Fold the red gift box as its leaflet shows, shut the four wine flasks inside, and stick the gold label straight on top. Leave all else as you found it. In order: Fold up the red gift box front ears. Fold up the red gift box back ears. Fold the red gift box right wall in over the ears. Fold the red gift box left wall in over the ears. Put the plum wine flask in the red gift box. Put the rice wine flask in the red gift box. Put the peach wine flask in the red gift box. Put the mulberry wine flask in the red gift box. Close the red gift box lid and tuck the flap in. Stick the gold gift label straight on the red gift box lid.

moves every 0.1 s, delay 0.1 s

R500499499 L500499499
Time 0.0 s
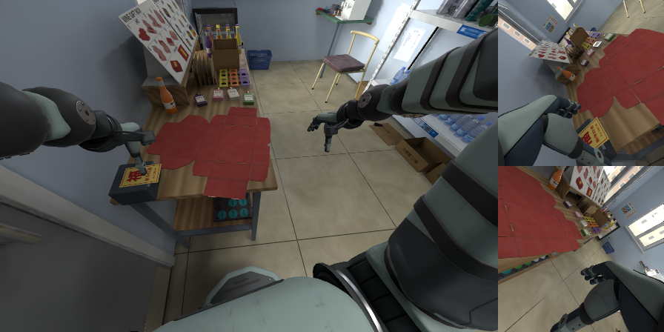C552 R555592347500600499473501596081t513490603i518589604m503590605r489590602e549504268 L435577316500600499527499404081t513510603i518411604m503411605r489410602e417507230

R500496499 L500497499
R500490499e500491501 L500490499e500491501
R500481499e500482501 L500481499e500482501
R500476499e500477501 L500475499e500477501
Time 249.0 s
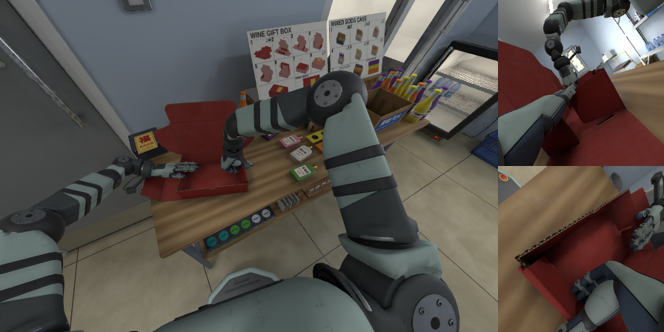C552 R489635348548586520413549497056t516475596i518544605m502544606r490546602e535539312 L435640337553584487417548471024t548414563i522380581m504374590r485380583e394583273

L503481500502502506500t499499499
Rt482500497i500504500m503504499 L501484500503503511500t497498498m500497496r500499499
Rt482501497i501508501m503505499 L500490501504503515500r500498498
Ri501509501m503506499 L499495501505504517500m500501500
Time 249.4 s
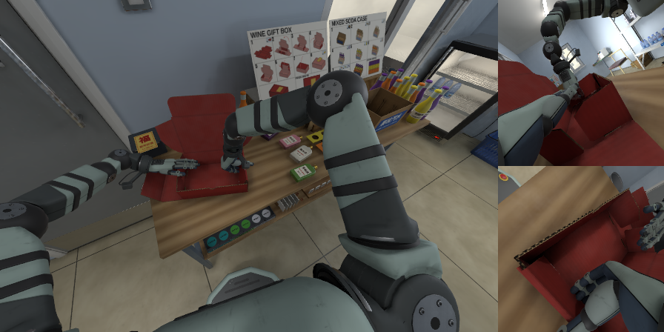C552 R489635348548585520413549497057t512475596i517544605m502544605r490546602e535539312 L435634336546588488413541474025t549414563i522380581m504374589r486380583e394573272

Rt491502498i501507501m502504500 L498497501506505518500m500497497
Rt494505501i500501500m501500501 L498497500506505518500
Rt492510502i499495499m499496502 L498497500505504518500
L498498500504504518500m500500499
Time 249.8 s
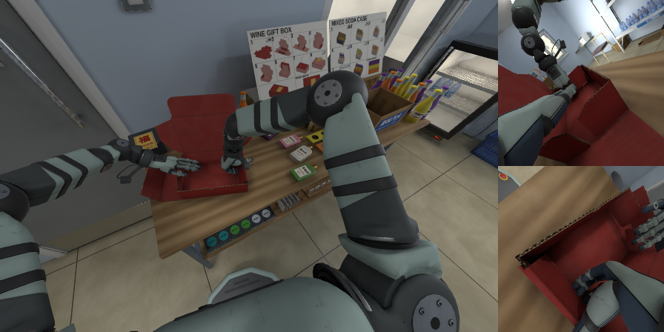C552 R489635348548585520413550497066t497472591i518553606m506550604r490546602e535539312 L433632337522597493404520482024t547413562i522380581m504373588r485378582e399558274

L499500501503503518500m500500499
L501502501502502518500
L503504500500502519500m500501500
L504506500498501519500m500497496
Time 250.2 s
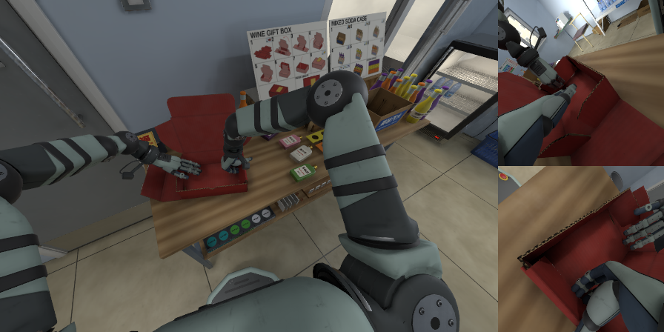C552 R489635348548585520413550497061t492474589i517547605m504548607r490546602e535539312 L431633337496600498401495487024t547413562i522380581m504374590r485378582e408546277

L504507501498500519500
L503509500498500516500
L502511500499500510500
L501514500499500504500
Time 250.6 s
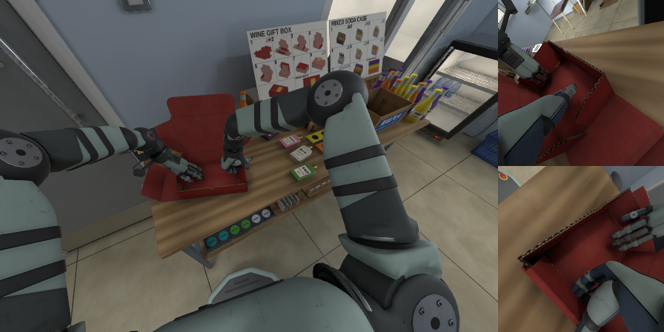C552 R489635348548585520413549498060t492475590i517547605m504548607r490546602e535539312 L432635337470595496405469489024t547413562i522380581m504374590r485378582e421541281

L500515500
L500517499m500498497
L501518498
L503517498m498501500
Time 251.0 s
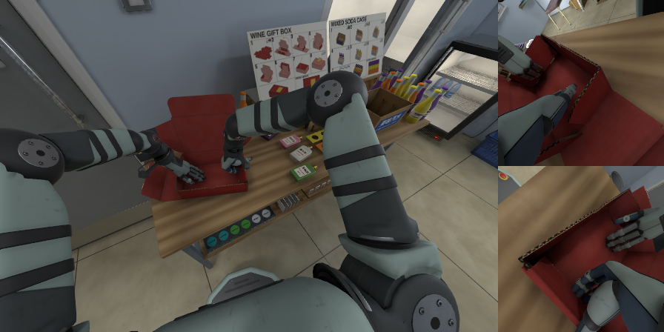C552 R490635349548585520413550498060t492475589i517547605m504548607r490546602e535539313 L431639339469595497406468488026t547413562i522380581m505370585r485378582e422543283

Lm498503503
Lm498504504
Lm498504504
Lm498505504
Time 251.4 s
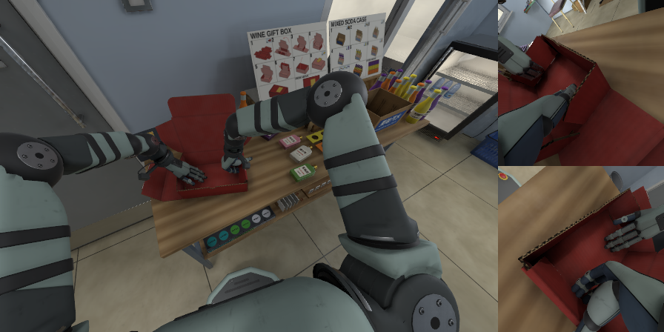C552 R490635349548585520413549498060t492475590i517547605m504548607r490546602e535540313 L431641339472596498405472488027t547413562i522379581m505367581r485378582e420545283

R500503502 L502512498m498505505
R500500502499499499500 L500511498m498507506r500501501
R500498503501500496500 L498511498m498509509
R501498502503501491500 L496512497m498511511
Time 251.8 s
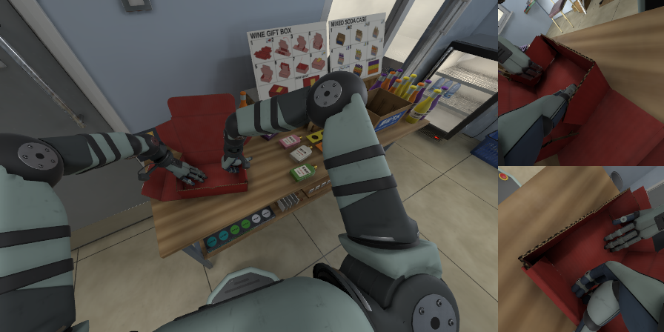C552 R489634349548585520413550497060t492476590i517547605m504548607r490546602e534539313 L431641339472596498405472488028t547413562i522379580m504366578r485377581e420545283

R503500501504502487500t505500503i500498500 L495512497i500502502m498509511
R504502501505503484500t510498504 L495512497m498510512
R506504502506504483500t514497503 L495512497i501502503m498511514r500503504
R507506502504504483500t505500502i500498500 Li501502503m498512516
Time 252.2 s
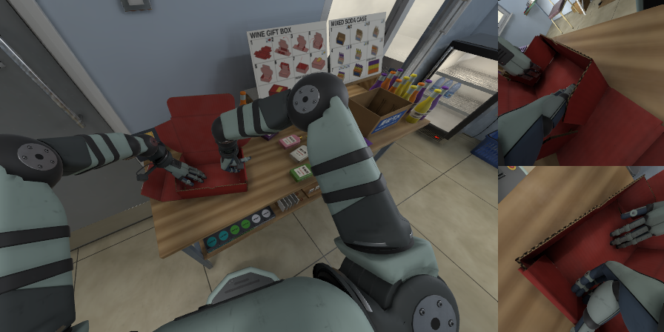C552 R490634349562575523423564502058t496478594i517547605m504550608r490546602e524539309 L430641338472596498405472489029t547413562i522377578m504365576r485376579e420545282

R509506503503503486500t496500500i500497500 L496511497i501503504m498516519r500505506
R510505503502502490500t492500499 Li501504506m498516519
R510503503501502494500t495500499i501498499 Li501505506
R502500501500500500500t497496497i501500499 L502500501500500500500i501506507m498517520r500507508
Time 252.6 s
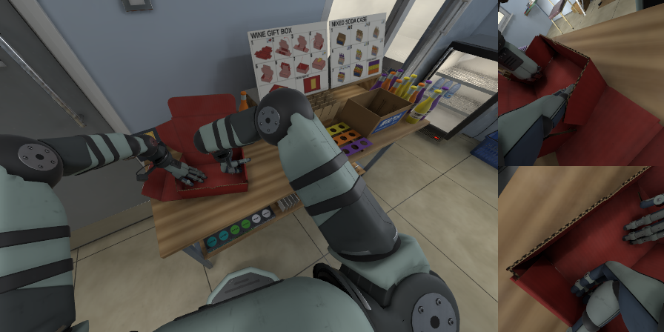C552 R492635349576561524436576508054t498481597i517545606m504549607r490546602e513543305 L431642338473596498404473489030t547413562i522376577m504364575r485375578e420545283

Ri502504500 Lm498518521r500507508
R502500500t499496497i501504500 Li500504504m499516517
Rt499496497i499502500 Li499499499m499514513r500498498
Rt499497498i499498500 Li499498498r500497496
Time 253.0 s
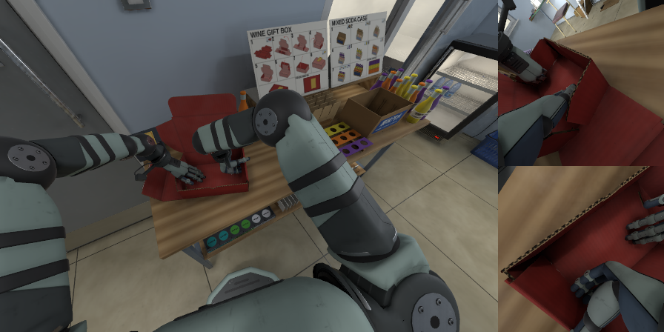C552 R491635349576561524436576508055t496480596i519547605m504548607r490546602e512542304 L431641338477597499403477489024t547413562i523382584m503371585r485382585e418545281

hold
R505502500499501499500 L495510496497498508500r500498498
R510504501499502496500t500499499 L491516494495497513500i500499499
R511504501500502495500 L491518494495497514500m500514514
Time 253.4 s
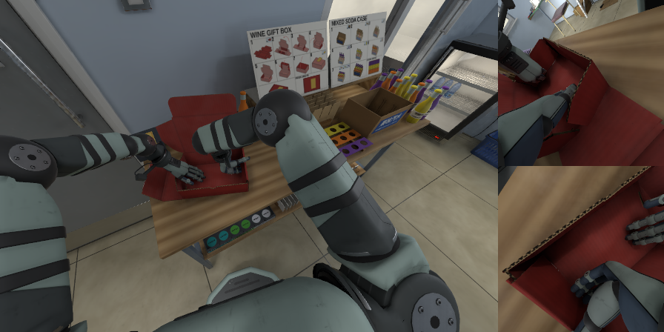C552 R491635349576560524436577508056t495478595i518546606m504548607r490546602e512543304 L431641338474597499404474489026t547413562i522380582m503370583r485379582e419545281

R508504501 L493517495m501516517
Ri499499500 Lm501518520
Lm501520522
Ri499499499 Lm501521523
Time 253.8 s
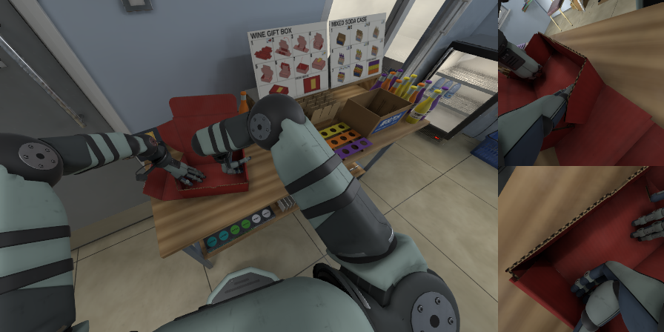C552 R493635350579557523440579510057t495477594i518546605m504548607r490546602e510544305 L429641339471596498405471488031t547413562i522376577m502364575r485375578e420545283

R507504501i499500499 Li501504505m501523524r500504505
R507507501499501499500i500501499 Li501505506m502524525r500505506
R507509501499502498500 Li500506507m502525526
R508510501i501501501 Li500506507m502527527r500506507
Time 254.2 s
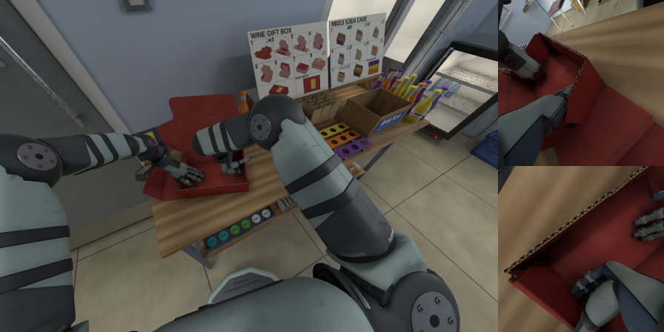C552 R493636350579557523440579510056t495477594i517545604m504546605r490546602e510545305 L429641339471596498405471488030t547413562i523376578m503364576r485375578e420545283

R508511501499501498500t508499501 Li500507508m502528527r500507507
R508513501 L496516496i500507508m502529527r500507507
R508513500t507500502 Li500507508m502530527r501506507
Rt503501502 Li500507507m502531527r501506506
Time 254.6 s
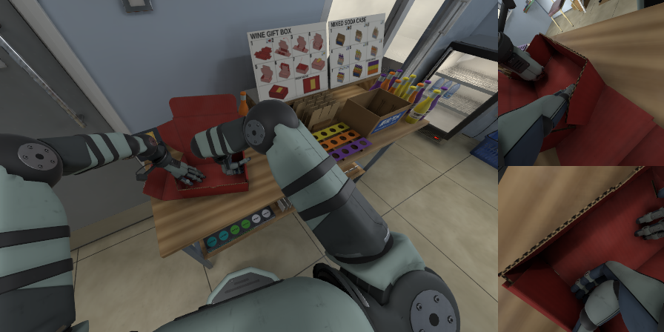C552 R493637351580555523442580511056t495477593i518546605m504544604r490546602e508547305 L430641339471596499405471488029t547413562i522379580m503366578r485378581e420545284

Lm502531526
Rt504502503 Lm502532526
Lm503532526
Lr501505505
R508514500
R508515500 Li500505505
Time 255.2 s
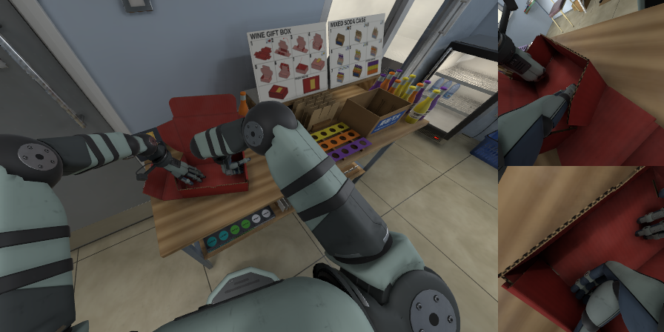C552 R493637351580555523442581511053t495479595i518546605m504544604r490546602e507547305 L430641340472596499405472488027t547413562i523381582m503367581r485380584e420545284

R508517500 Lr500504504
R508518501498501499500 Lr500503504
R508518501
Rt512496501 Lr501502502
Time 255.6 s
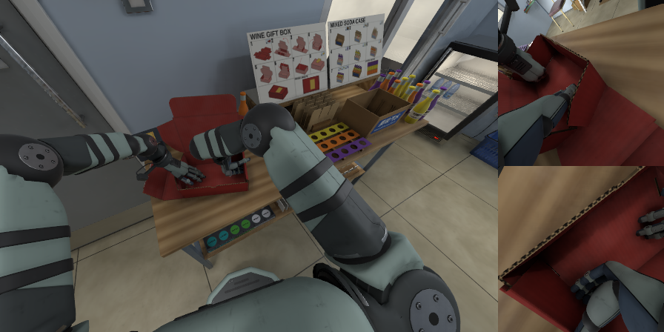C552 R493637351581554523443581512053t494479595i518546605m504544604r490546602e507548306 L430641340472596499405472487027t547413562i522381583m503367581r485380584e420545284

Rt517497502 L493519496494499511500
Rt519498502 Lm504532525
Rt516500503 Li500504504r501501501
Rt512502504 L494517496
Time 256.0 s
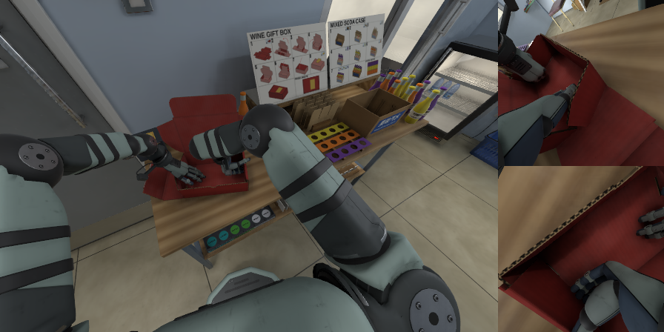C552 R493637352581554523443581512055t496478594i518546605m504544604r490546602e506548306 L430641340472596499405472487027t547413562i522381582m503367580r485380583e420545284

R507517499t509504506 L495515496
R506515499 L497510497
R505514499 L499504497m504532525r501501501
R504513499 L500495498r501500500
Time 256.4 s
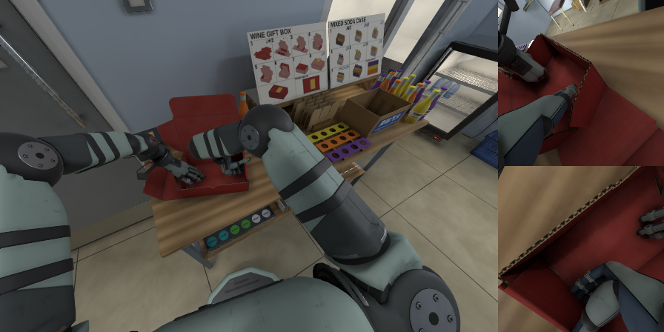C552 R493637351582553522443582511056t498477595i518546605m504544605r490546602e506548305 L430640339470595498405470487025t547413562i522382584m503369582r485380584e420545284

L501485498i501499500m504531523r500498499
L502480499497500505500i500496496m503527517r499498498
Rt508498500 L503480500499500499500i500496496m501513507
Rt510498500 L502483502501500492500m498483489
